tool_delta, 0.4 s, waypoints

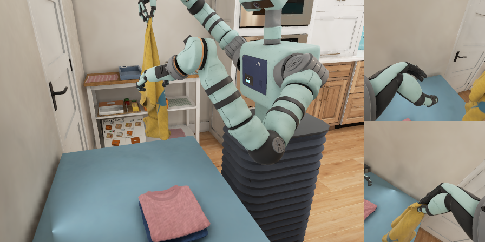R -123 4 1010, 8 94 -33, -97 0 -25, 0, tips 12 35 105, 18 42 105, 4 43 106. L -88 186 730, -19 64 74, 97 0 25, 50, tips 13 -8 104, 18 -70 105, 3 -71 105. Base. Camera 588, -1 39 92, 100 2 0

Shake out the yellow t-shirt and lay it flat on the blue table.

R504492512504500491500t505530484i497481489m500489494 L490489520490506507501t500500500i500499499m500500500 B500500500
